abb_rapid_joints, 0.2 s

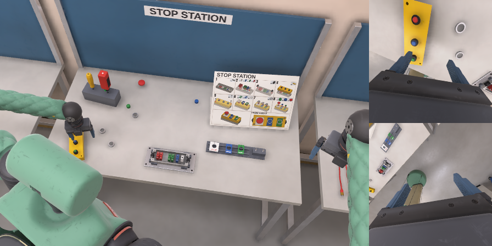R joints 128 75 -97 106 -71 116 -145, 604 -532 651, 0 0 -100, 0 -100 0, 110. L joints 83 93 -116 139 -116 69 -83, 396 447 107, 0 0 -100, 72 -70 0, 88. Torso joints 839. Base. Camera 1 -429 1525, 45 31 -84, 59 -80 2
T_ROB_R: MoveAbsJ [128.3,75.0,-96.9,106.0,-71.2,115.7,-145.4], vmax, fine, tool0;
T_ROB_R: g_MoveTo 110.0;
T_ROB_L: MoveAbsJ [83.0,92.9,-115.8,139.1,-115.9,68.7,-83.0], vmax, fine, tool0;
T_ROB_L: g_MoveTo 87.9;
Set_torso [838.7];
Set_base [0.0,0.0,0.0];

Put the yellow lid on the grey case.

T_ROB_R: MoveAbsJ [128.2,75.0,-97.0,105.9,-71.3,115.6,-145.4], vmax, fine, tool0;
T_ROB_L: MoveAbsJ [84.8,97.9,-118.8,137.6,-116.1,67.1,-87.7], vmax, fine, tool0;
